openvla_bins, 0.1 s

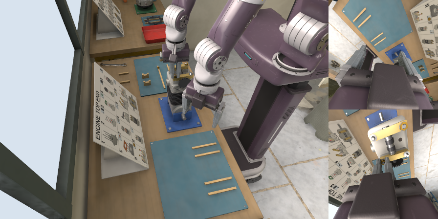R 43 -141 815, 2 66 75, 100 -6 2, 12. L 115 19 654, 2 66 75, -83 -41 38, 94. Base. Camera 787, -2 -66 -75

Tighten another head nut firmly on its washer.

128 128 128 128 132 135 74 128 128 128 128 128 128 255 128 128 128
